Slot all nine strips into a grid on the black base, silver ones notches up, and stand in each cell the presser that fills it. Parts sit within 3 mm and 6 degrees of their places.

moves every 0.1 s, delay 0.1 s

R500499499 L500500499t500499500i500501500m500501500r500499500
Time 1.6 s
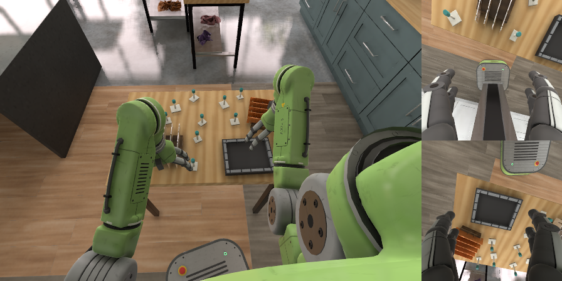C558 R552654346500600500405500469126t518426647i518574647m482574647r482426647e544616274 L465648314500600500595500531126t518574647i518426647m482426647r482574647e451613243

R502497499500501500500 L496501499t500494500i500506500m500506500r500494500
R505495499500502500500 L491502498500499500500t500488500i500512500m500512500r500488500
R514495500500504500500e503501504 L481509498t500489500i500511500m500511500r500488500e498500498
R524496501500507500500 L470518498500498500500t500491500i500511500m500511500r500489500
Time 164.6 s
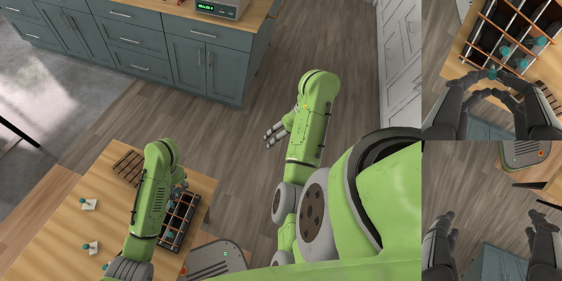C558 R569659347500600500401500487126t518426647i518574647m482574647r482426647e548620278 L467690315500600500401500483013t518515647i518486647m482493644r482506644e451647242

L500513499t500492497i502512495m500504498r500496498
L499508498t500496498i501505498m500502499r500498499
Lt500501500i500499500m500499500r500501500
L499502498t500501500m500498500r500502500
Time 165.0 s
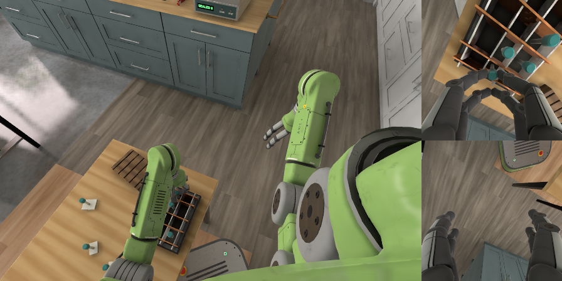C558 R569659347500600500401500487126t518426647i518574647m482574647r482426647e548620278 L467695316500600500401500483014t518515647i518486647m482493644r482506644e451647241

Lt500502500i500498500m500498500r500502500
Lt500502500i500498500m500497500r500503500
Lt500503500i500496500m500496500r500504500
Li500496500m500495501r500506501
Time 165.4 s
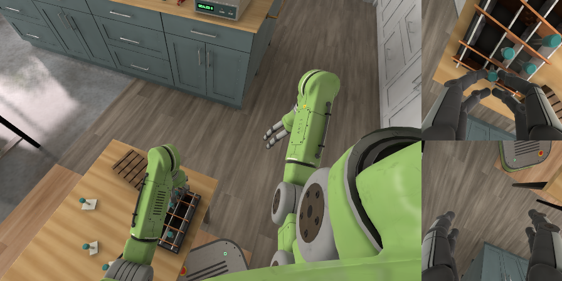C558 R569659347500600500401500487126t518426647i518574647m482574647r482426647e548620278 L467696315500600500401500483018t518518647i518484647m482490644r482509644e451647241

L500498499t500501500m500494502r500507502
L500493499i500499500m500494502r500506502
L499488498t500501500i500499500m500494502r500506502
L493484493r500505501
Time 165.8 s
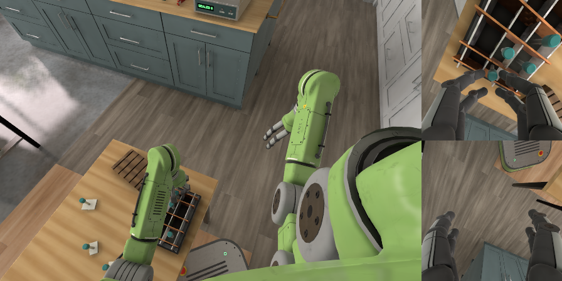C558 R569659347500600500401500487126t518426647i518574647m482574647r482426647e548620278 L467694315500600500401500483023t518519647i518480647m482484646r482516646e451647241

L484483486m500497501
L471487474499499500500
L460491464499498500500
L453495457500498500500
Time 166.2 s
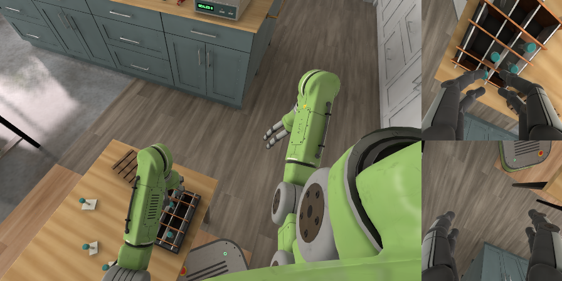C558 R569659347500600500401500487126t518426647i518574647m482574647r482426647e548620277 L458688308500600500402500482025t518520647i518480647m482480647r482520647e448647232

L450497455500498501500
L449498454499498501500
L449498454499498501500
L450499455499498501500
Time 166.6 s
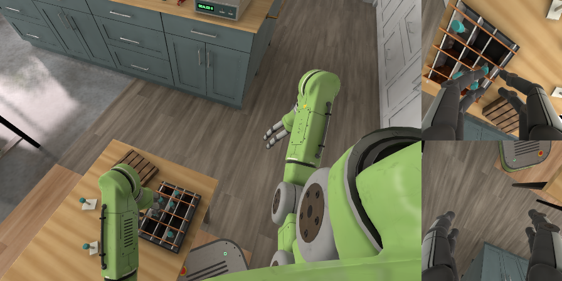C558 R570659348500600500401500487126t518426647i518574647m482574647r482426647e548620278 L438686291501600501402501480025t518520647i518480647m482480647r482520647e451646216

L449500454499497501500
L449500454
L449500454499498501500
L449501454499498502500
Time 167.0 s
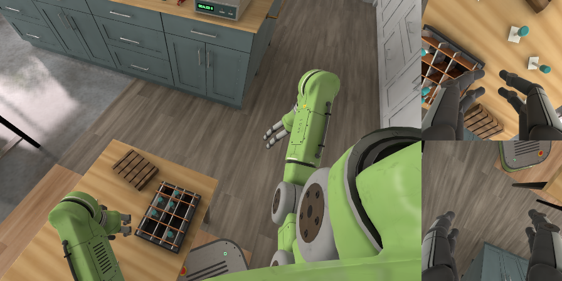C558 R569659348500600500401500487126t518426647i518574647m482574647r482426647e548620278 L415686271501600501403501476025t518520647i518480647m482480647r482520647e460643212

Re500501500 L449502454499498502500e512495519
L449502454499498501500
L448502454499498501500
L450503456499498501500
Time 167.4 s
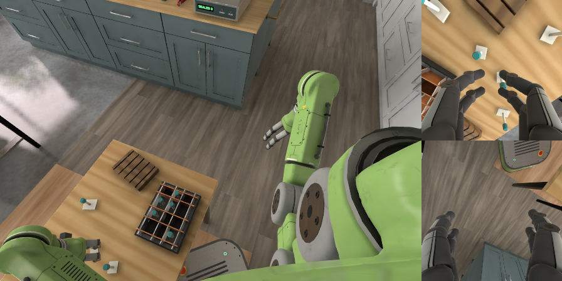C558 R569660348500600500401500487126t518426647i518574647m482574647r482426647e548621278 L397688255501600501403501474025t518520647i518480647m482480647r482520647e462643221

L453503458499498501500
L458503462499498501500
L463503466
L471504473499499501500
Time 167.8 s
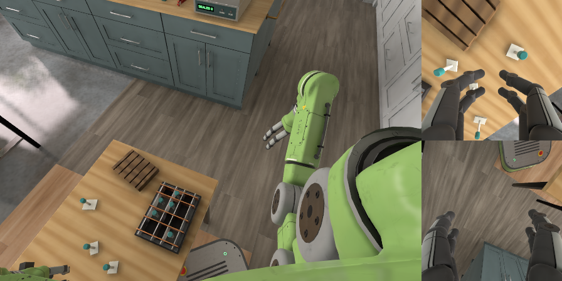C558 R570660348500600500401500487126t518426647i518574647m482574647r482426647e548621278 L378689238501600501404501471025t518520647i518480647m482480647r482520647e451644227

L477504479499499501500
L485505486
L491504492
L497503496
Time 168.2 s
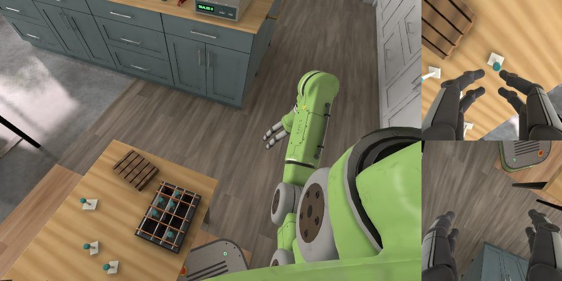C558 R570660348500600500401500487126t518426647i518574647m482574647r482426647e548621278 L371691232501600501404501470025t518520647i518480647m482480647r482520647e445644228

hold
hold
hold
hold
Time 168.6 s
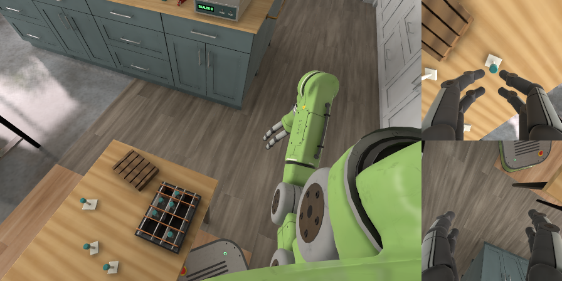C558 R570660348500600500401500487126t518426647i518574647m482574647r482426647e548621278 L370692232500600500404500470025t518520647i518480647m482480647r482520647e445644228

L498503499e498507500
L497507498500502501500e498507500
L497511498
L499511499
L501511499
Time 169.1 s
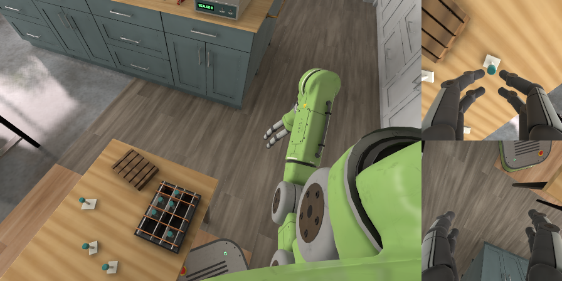C558 R570658348500600500401500487126t518426647i518574647m482574647r482426647e548620278 L369694231500600500404500472025t518520647i518480647m482480647r482520647e445645228

L501508499t500497500i500504499m500503500r500497500
L501506499500500500500t500495500i500506499m500505500r500495500
Lt500495500i500506500m500505500r500495500
Lt500495500i500505500m500505500r500495500
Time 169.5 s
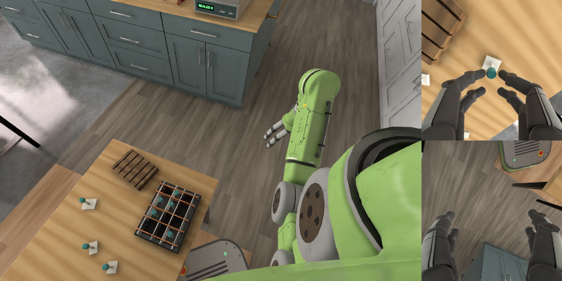C558 R570658348500600500401500487126t518426647i518574647m482574647r482426647e548620278 L369697231500600500404500472016t518516647i518484647m482484647r482516647e445646228

Lt500499500i500501500m500505500r500495500
L500500500t500490496i500514494m500513495r500487495
Lt500481491i500527486m500525487r500476487
L500499499t500479489i500530484m500525485r500475485
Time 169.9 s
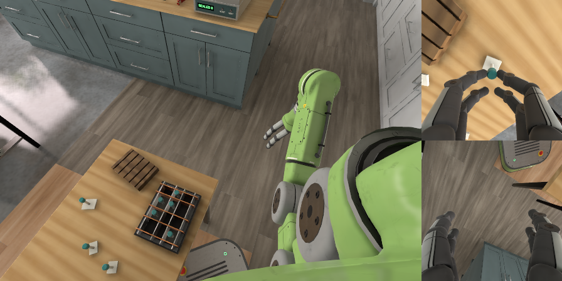C558 R570658348500600500401500487126t518426647i518574647m482574647r482426647e548620278 L369697232500600500404500472013t518514647i518486646m482493644r482507644e445646228

L500494499t500481491i500527486m500518490r500483490
L500486499t500480491i500528486m500518490r500482491
L500474499
L502465500
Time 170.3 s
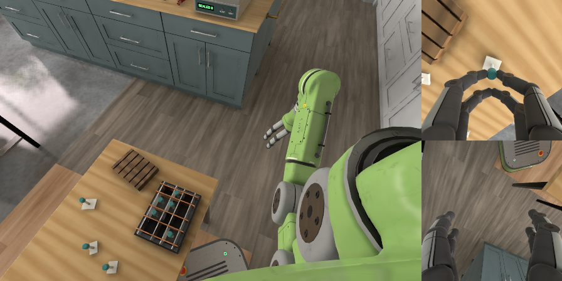C558 R570658348500600500401500487126t518426647i518574647m482574647r482426647e548620278 L369691231499600500404500472011t518513646i518486646m482495643r482505643e445645228

L504464506
L509469514500501499500t500482491i500526487m500517491r500484491
L517477530500503499500t500483492i500525488m500516492r500485492
L526483543500504499500m500515492
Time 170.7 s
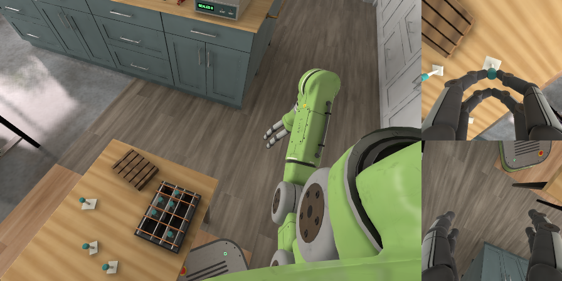C558 R570658348500600500401500487126t518426647i518574647m482574647r482426647e548620278 L372679235499600500404499473012t518513646i518486646m482495643r482505643e445641228

L532489552500504499500i500524489r500486493
L535491554500504500500t500484493m500515493
L538493553501505500500m500514493
L542494551501505499500
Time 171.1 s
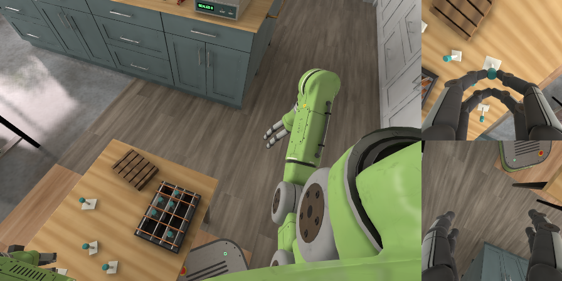C558 R569658348500600500401500487126t518426647i518574647m482574647r482426647e548620278 L385675256499600499402499479012t518513646i518486646m482495643r482505643e451639226

L545496547501505499500i500523489r500487493
L548497543501505499500
L552497539502505499500
L556497534501505499500
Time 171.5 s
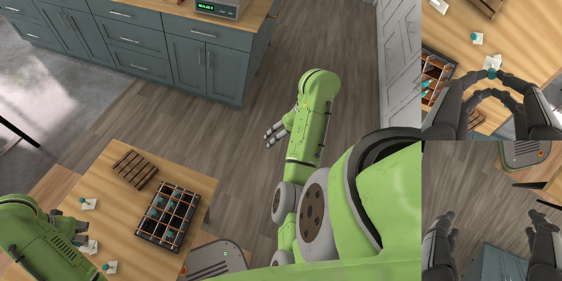C558 R569658348500600500401500487126t518426647i518574647m482574647r482426647e548620278 L406673277499600499401499487012t518513646i518486646m482495643r482505643e453639222

L560498528501505499500t500485493i500522490m500513493r500488494e499495487
L562499523501505498500
L564500518501505498500
L563501514501505499500
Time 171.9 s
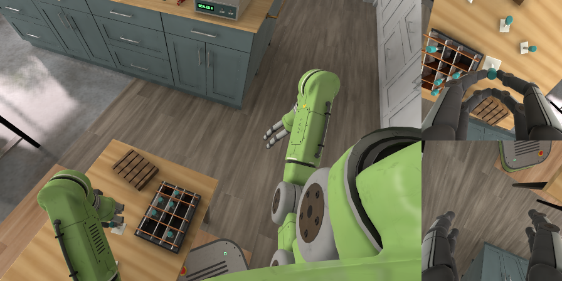C558 R569659348500600500401500487126t518426647i518574647m482574647r482426647e548621278 L431673287499600499400499493012t518513646i518486646m482495643r482506643e451638218

L562502510501505499500
L559502507501504498500
L552502504500504498500
L545503502500503498500
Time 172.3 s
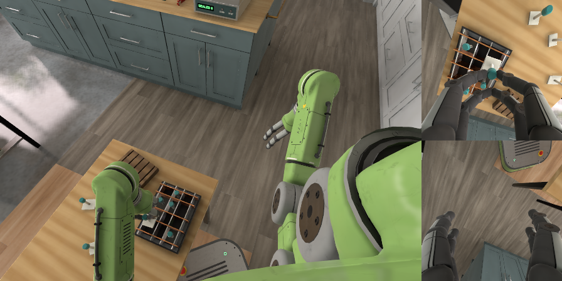C558 R569659348500600500401500487126t518426647i518574647m482574647r482426647e548621278 L455674290499600500400499500012t518513646i518486646m482495643r482506643e447639219

L536504501500502499500
L527505500501502499500
L516506500
L507506500
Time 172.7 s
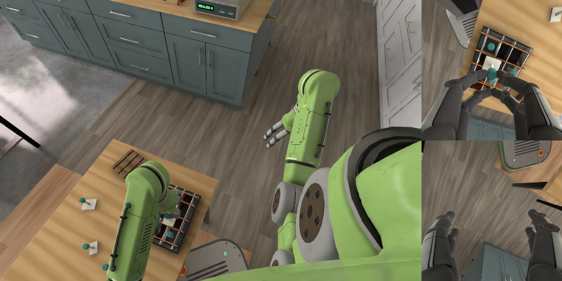C558 R569659348500600500401500487126t518426647i518574647m482574647r482426647e548621278 L466675291499600500400499502012t518513646i518486646m482495643r482506643e446641222

hold
L500501499500500499500
hold
Le499480495
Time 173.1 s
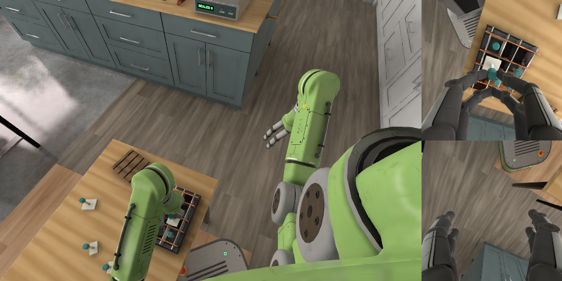C558 R569659348500600500401500487126t518426647i518574647m482574647r482426647e548621278 L467677291500600500400500502012t518513646i518486646m482495643r482506643e446642222

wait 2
L502502498500502500500
L504504497499503500500
L503508497499503500500
L502510498500501500500e499502497
